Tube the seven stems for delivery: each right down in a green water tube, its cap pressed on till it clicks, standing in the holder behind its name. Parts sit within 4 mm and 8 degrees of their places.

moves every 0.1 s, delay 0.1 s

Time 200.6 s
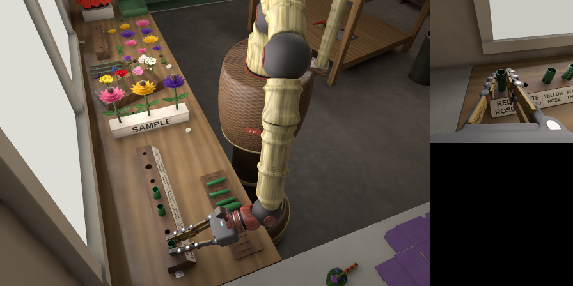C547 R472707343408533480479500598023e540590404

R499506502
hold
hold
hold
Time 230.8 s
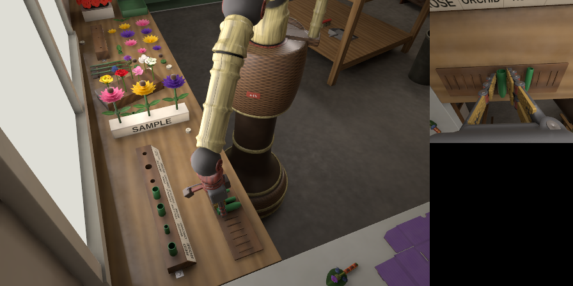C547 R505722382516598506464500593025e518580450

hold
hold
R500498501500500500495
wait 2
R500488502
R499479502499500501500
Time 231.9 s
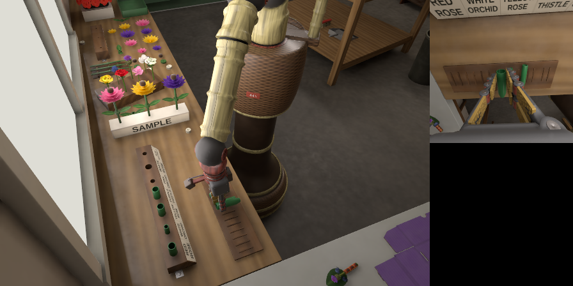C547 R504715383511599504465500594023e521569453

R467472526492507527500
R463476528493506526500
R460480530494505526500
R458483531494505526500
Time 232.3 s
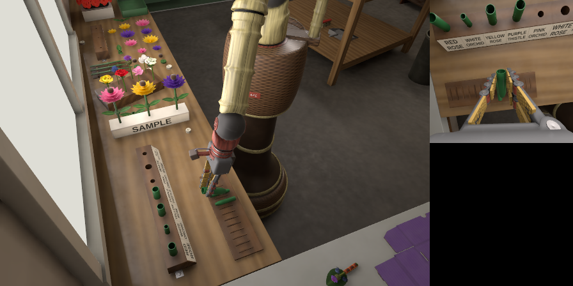C547 R492704392473596493473500596023e527554460

R457484533494504526500
R453485537494503527500
R450485539494502529500
R448488540494501531500
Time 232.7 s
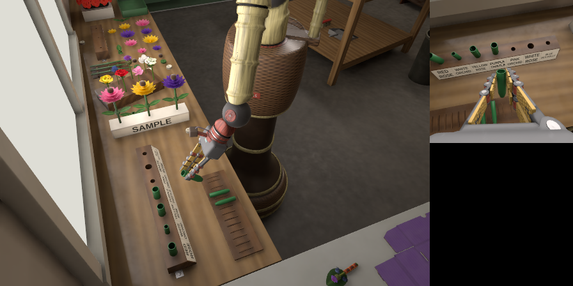C547 R475698405442581488478500598023e530553469

R449491538493500531500
R454495533494499529500
R460498527494498526500
R467500520495499522500
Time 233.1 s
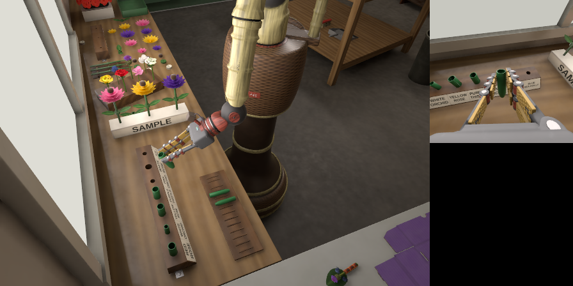C547 R455695419416551482479500598023e527564473

R474502514495499519500
R480502509496499516500
R485503506497499512500
R489502503498500509500
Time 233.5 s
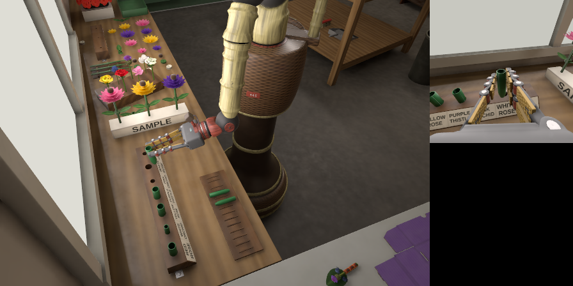C547 R445695425407529478477500597023e522578473

R492501502498501506500
hold
R499499501500500501500
hold
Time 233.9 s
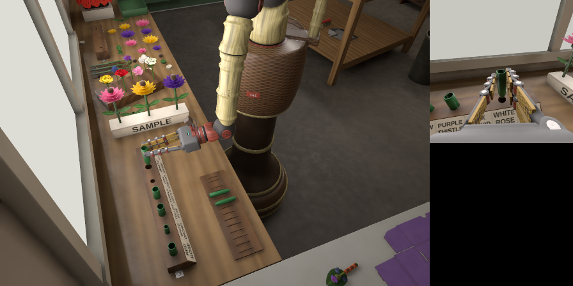C547 R441697426404518478478500597023e520585472

hold
hold
R500501500
R499504500
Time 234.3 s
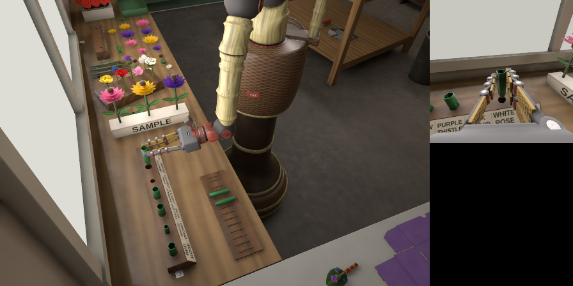C547 R441697426404518478477500597023e520585471

R499509501
R500514501
R501516502
R501513501
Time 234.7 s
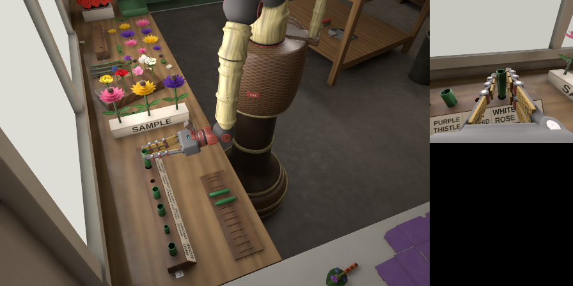C547 R440702425404518478478499597023e519589471

R500512501
R500512501
R500514501
R501515502
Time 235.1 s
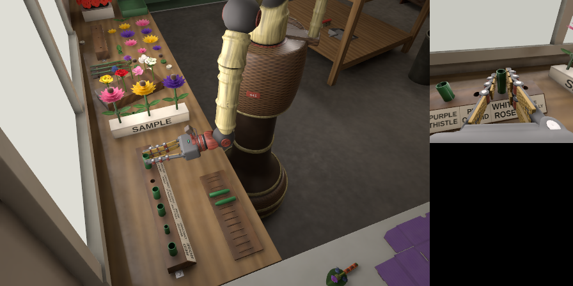C547 R440707425404517478478499597023e519594469

R501510502
hold
R500498501
hold
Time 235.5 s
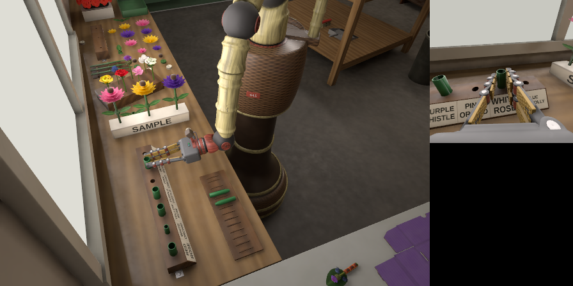C547 R440711425404518478477500597023e519599469

hold
R500499501500500500512
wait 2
R500498501
hold
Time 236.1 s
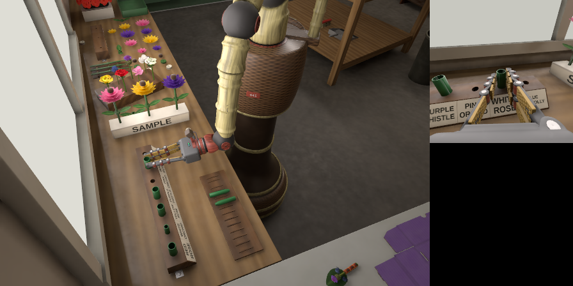C547 R440711425404518478477500597025e519599469

hold
R505495502
R513490504
R519485504500500498490
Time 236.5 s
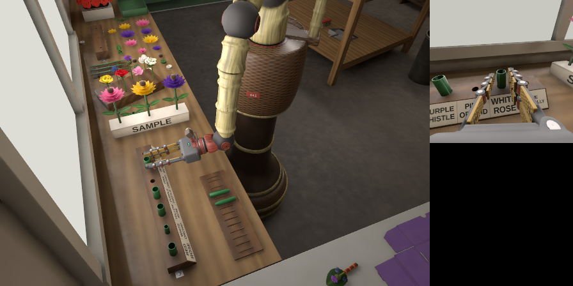C547 R441711426404518478477500597035e519598469

R521484504501500493500
R522484499503500485500
R526485492505501476500
R532487483507502470500
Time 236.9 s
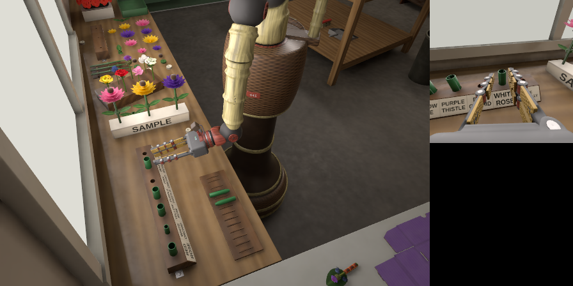C547 R448706427405524478477500597035e524586470

R539490475508503467500
R545494469508502466500
R549497465507501465500
R548500467507499466500
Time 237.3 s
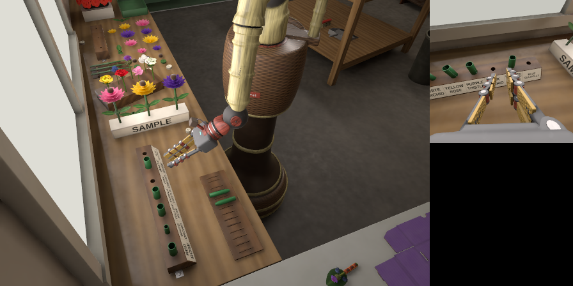C547 R464702418425564485480499598025e529563471

R542502472506498470500
R537504477505497474500
R533505481505497477500
R530505484505496478500
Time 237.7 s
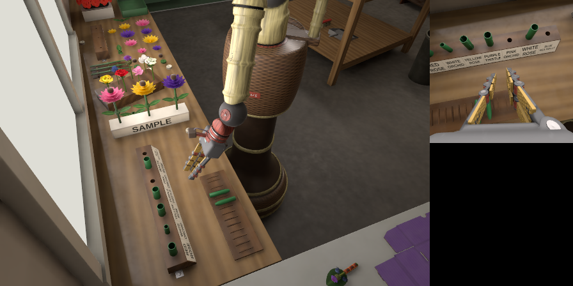C547 R480703407453588490478499598025e527552466

R527506487504496478500
R524507490504496479500
R520509492505496480500
R514508494505496482500
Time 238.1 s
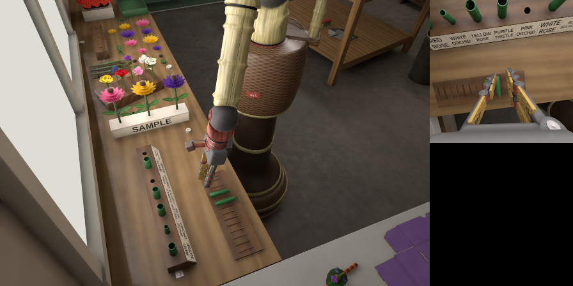C547 R493706400483599496472499596025e523551461

R508507496504497484500
R504504499502498488500
R501503500501499491500
R501501501
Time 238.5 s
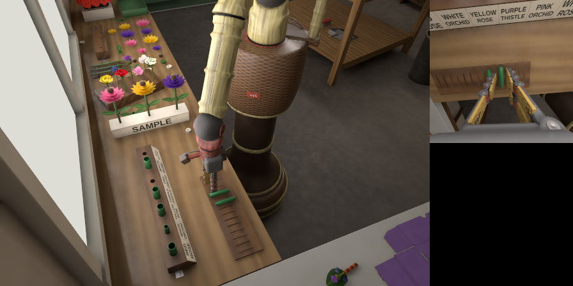C547 R497710398504600502468499595025e517557458

R500500501500500498500
hold
hold
R500506501500500500497
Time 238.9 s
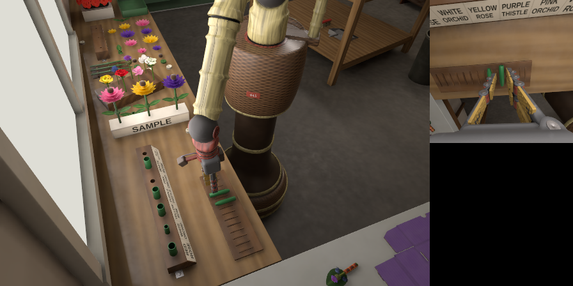C547 R497710398508600502468500595025e516559458

R500515501500500500497
R501523502501500500497
R500524502
R500521502
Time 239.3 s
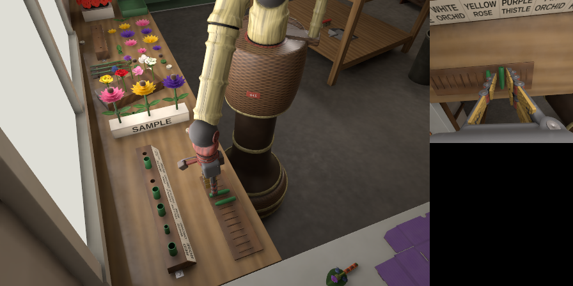C547 R497716398508600503468500595025e515563456

R500515502499500500500
R500507501
R500501501
hold
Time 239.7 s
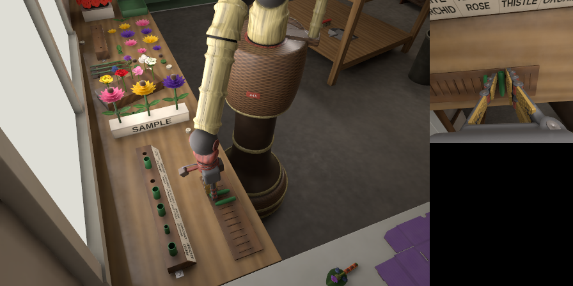C547 R497723399508600503468500595022e514569454

R500498501500500500490
R500498501
hold
hold
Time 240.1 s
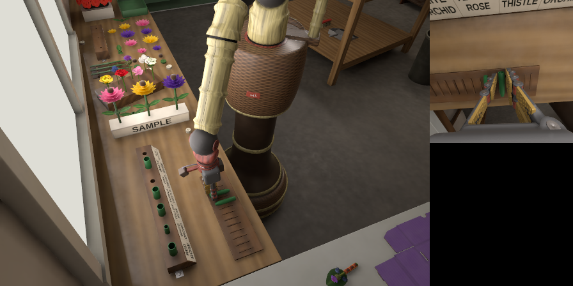C547 R497723398508600503468500595020e514569454

hold
hold
hold
R500498501500500500495
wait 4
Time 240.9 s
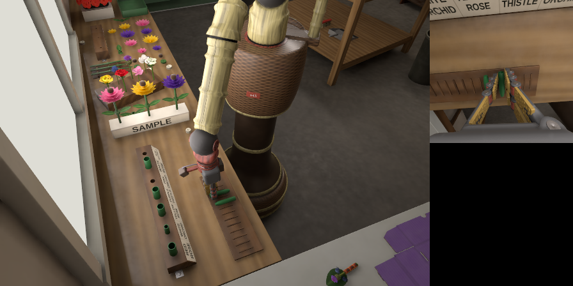C547 R497723398508600503468500595015e514569454

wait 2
R500489501
R500479502499500502500
R498473502497500509500
R496475504495499515500
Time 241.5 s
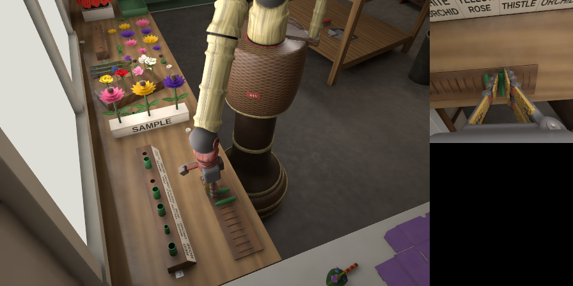C547 R497719398508600503468500595015e515565455

R492478504494500520500
R489480504494501521500
R486481504494501521500
R482481505493501521500
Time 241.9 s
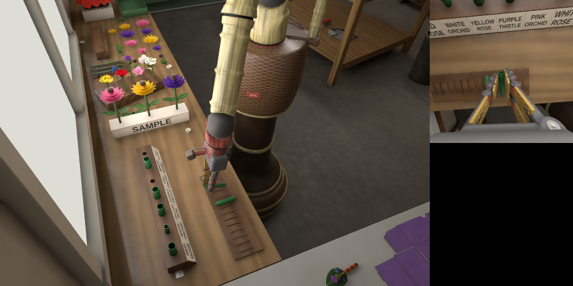C547 R494711400484599495468500595015e523555459

R478482506493501522500
R475483508493501522500
R469482509492500525500
R461482512491499528500
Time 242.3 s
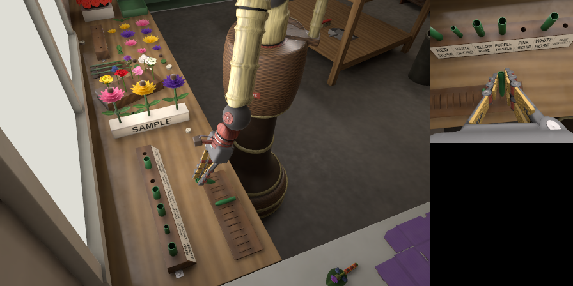C547 R486704402458590487469499595015e530552464

R454483514489498531500
R450484515488497533500
R450488514488495533500
R454492512488494531500
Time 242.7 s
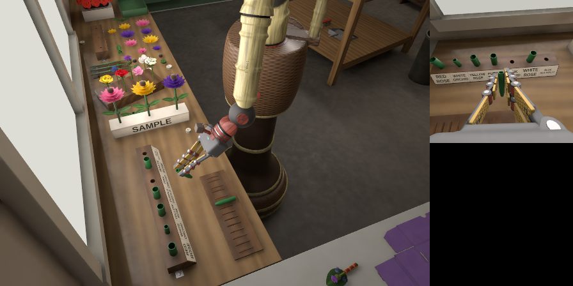C547 R469698407427564475467499595015e531560470

R461496509489494527500
R468499507490495524500
R475501504491496520500
R482503502493497515500
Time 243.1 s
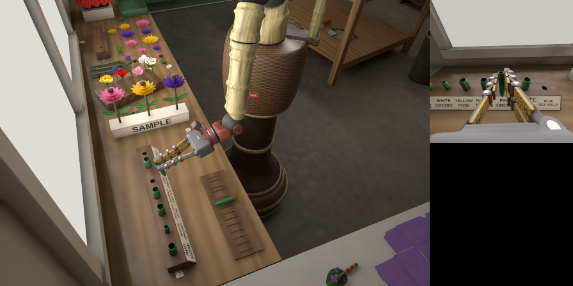C547 R455696410413533464461500592015e525577470

R488503500494498511500
R492502500496499508500
R495501500498499506500
hold
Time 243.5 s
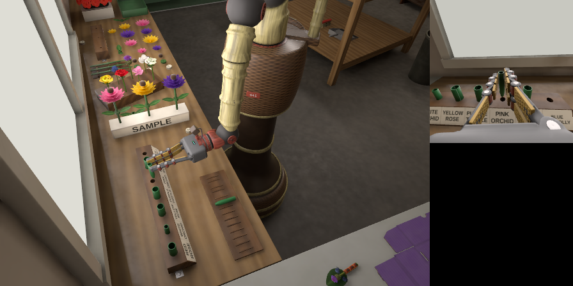C547 R447698410410512458458500591015e521590469

hold
hold
hold
R500506501499500500500
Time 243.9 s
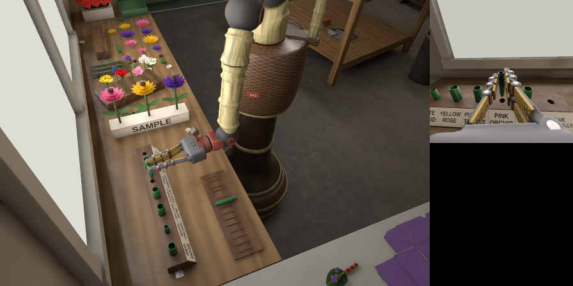C547 R447698410410509458458499591015e521592469

R500514501
R500519502
R500517501
R500514502500500499500
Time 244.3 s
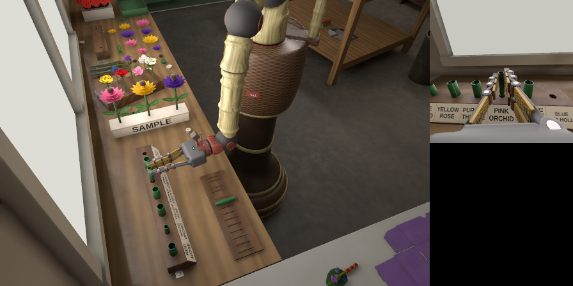C547 R447704410410508458458500591015e520597468

R501513502
R501514501
R500516501
R500511501
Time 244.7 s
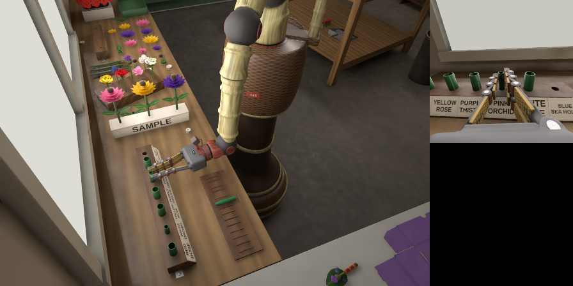C547 R447711410410509458458500591015e520603467

hold
hold
hold
hold
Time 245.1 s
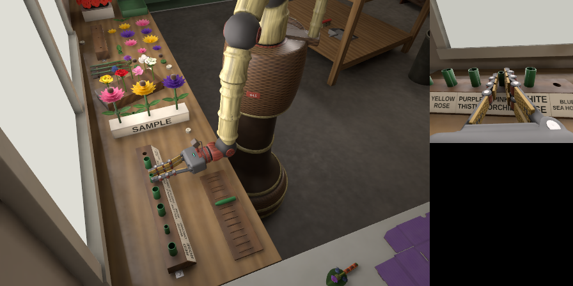C547 R447713410410509458458500591015e520606467

R500499501500500500512
hold
hold
hold
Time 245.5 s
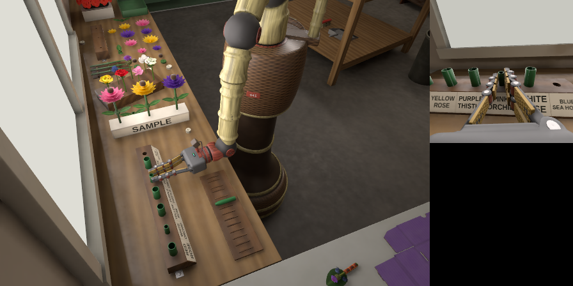C547 R447713410410509458458500591017e520606467

hold
hold
R504495503
R512489507
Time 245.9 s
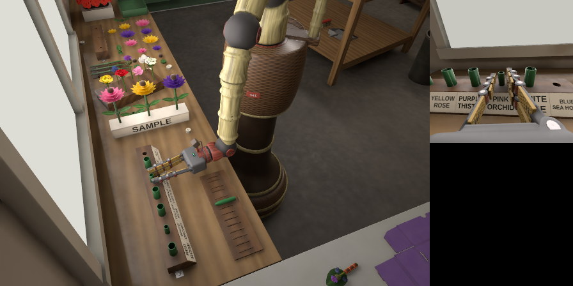C547 R447713410410509458458500591027e520606467

R517486509500503499500
R517486507501508497500
R514488504502516494497
R514489501503524490500
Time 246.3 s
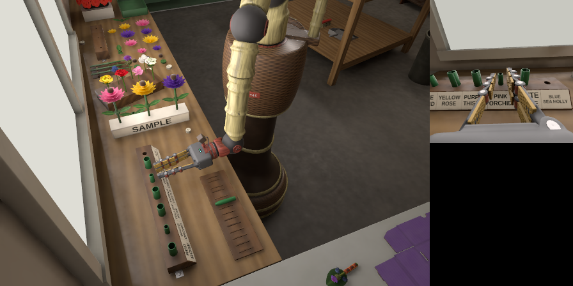C547 R453709413408512464464500593027e525600466

R516491500503529486500
R518492498501532484500
R519493497500532483500
R520494496498533483500
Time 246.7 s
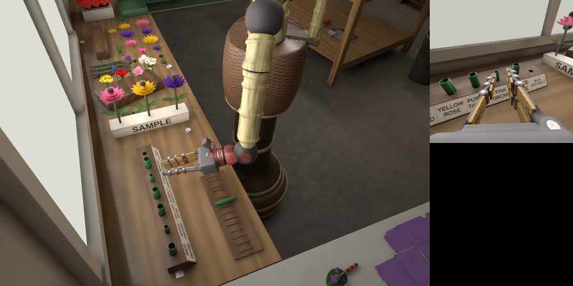C547 R459706412405530502502501600024e534592459

R520495495496533484500
R521497494495533484500
R522498492493532484500
R523498491491532485500
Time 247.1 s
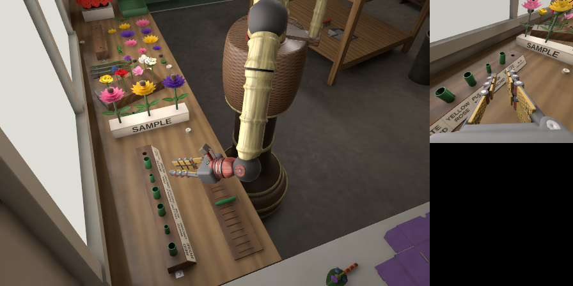C547 R468704410422550538544500590024e535590453

R523498492490532487500
R523499491489533488500
R524500491487533489500
R524500490486533491500
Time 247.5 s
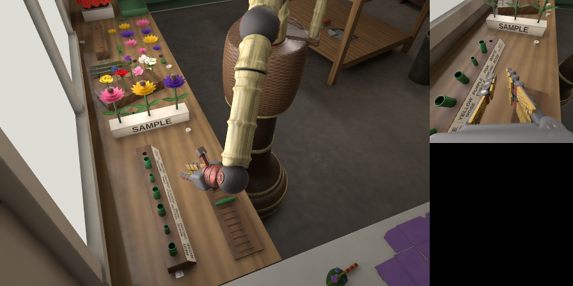C547 R477704406454568558578501562024e530594449

R524500490485532492500
R524501491485532494500
R523501491484533495500
R524501491484533497500
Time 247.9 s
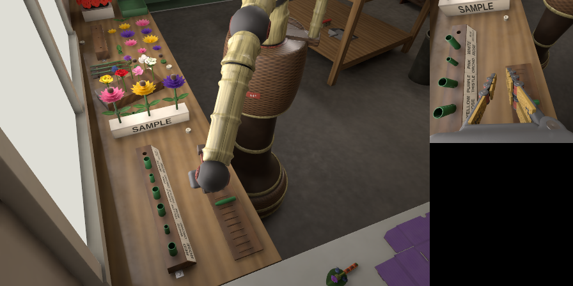C547 R487705401486582556597501523024e523593449

R523501490484533499500
R524501491484533501500
R523502492484533502500e498481514
R524501493484532504500e503479516
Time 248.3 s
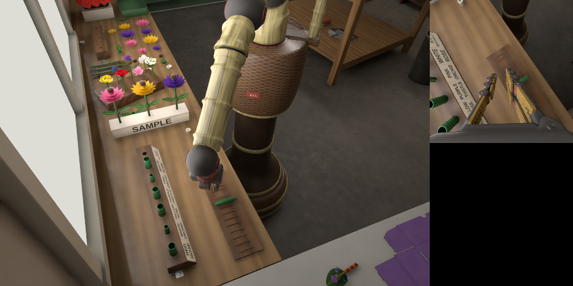C547 R496707397507592538598501479024e520585454

R523502494485532506500
R523501494486533507500
R521503496487532508500
R520503498489531510500
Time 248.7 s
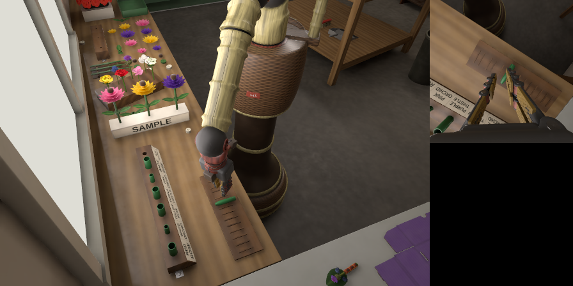C547 R506708395511598515579501438024e523573461

R518501499490529510500
R516501501492526510500
R511501502494522508500
R509501502496517507500
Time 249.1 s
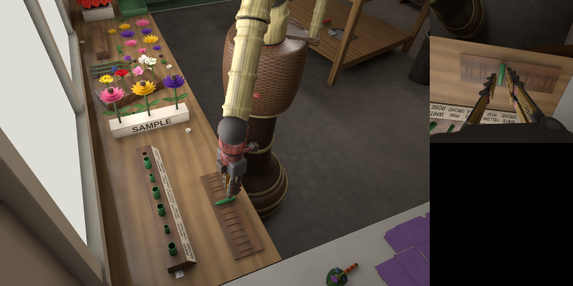C547 R513709394499600500550500413024e530566466

R505500502498512505500
R504499502498508504500
R502499502499505502500
hold
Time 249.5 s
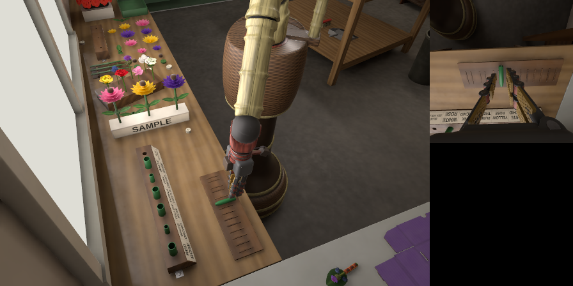C547 R515710394493600497536500407024e535564467

R500498501500501500500
R499498501
hold
R499499502
R499506502
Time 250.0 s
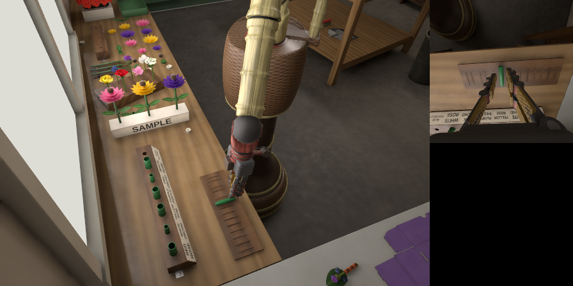C547 R515710394492600497534500406024e536564467

R498514501
R498522501
R498524500
R499521502
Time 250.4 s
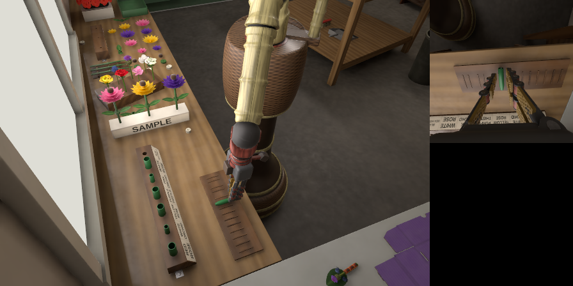C547 R515717394492600497534500406024e535568465

R499514502
R500506502
hold
hold
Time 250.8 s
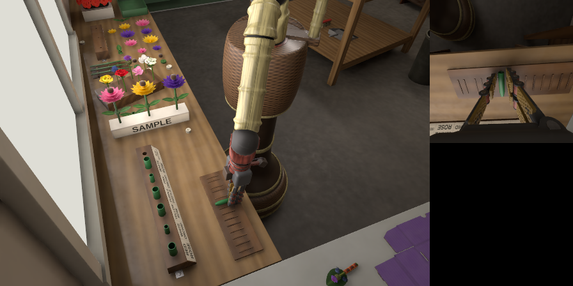C547 R515723394492600497534500406024e534573463

R499498501500499500487
R499499501
R499499501500500500500
hold
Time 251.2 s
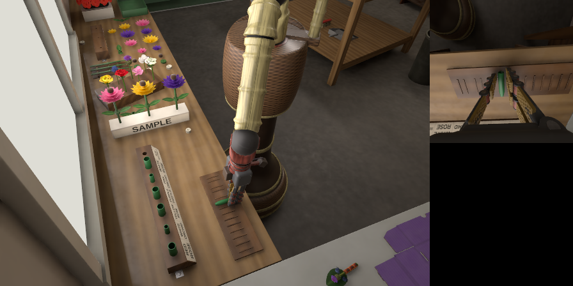C547 R515723394492600497534500406024e534573463

hold
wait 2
R500498501500500500495
hold
hold
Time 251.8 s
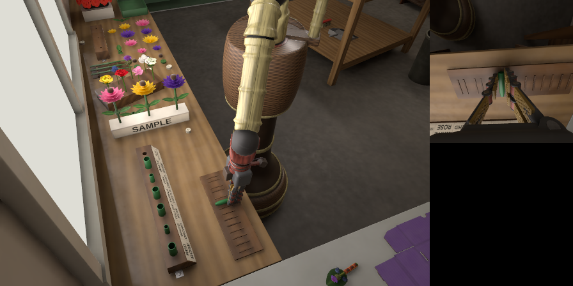C547 R515723394492600497534500406015e534574463

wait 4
R499488502
R499479502500498499500
R498475502501492496500
R496481504504485492500
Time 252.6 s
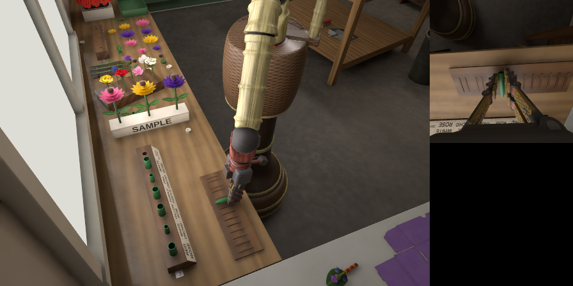C547 R515719394492600497535500406015e535571464

R492483505507478488500
R488483507509472486500
R484482511511470486500
R481482515512469487500
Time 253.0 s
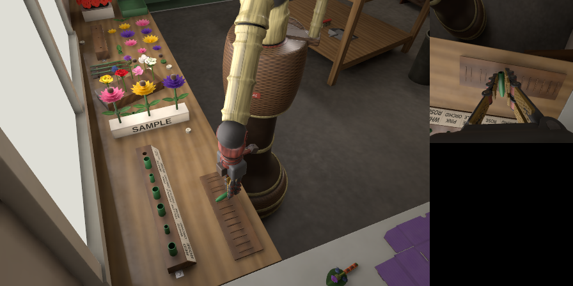C547 R512712396505600505559501419015e528568464

R478483519513469488500
R475484521515469490500
R472485523516469492500
R469485524517468494500
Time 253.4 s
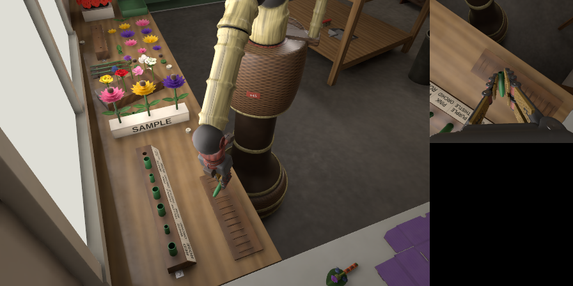C547 R504706402515595526587500451015e521573461

R467486525517468496500
R466486526518469498500
R465487527518469500500
R463488528519469502500
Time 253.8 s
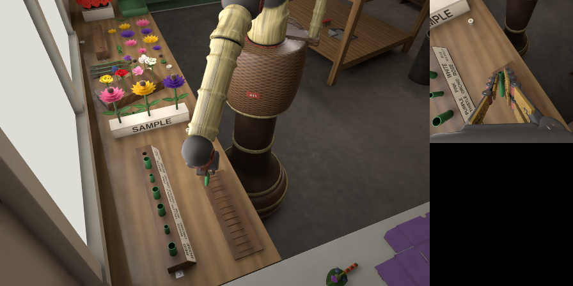C547 R491701411505585552600499492015e518580456

R462489528519468504500
R461490527518468506500
R461492526517468508500
R461492525516469510500
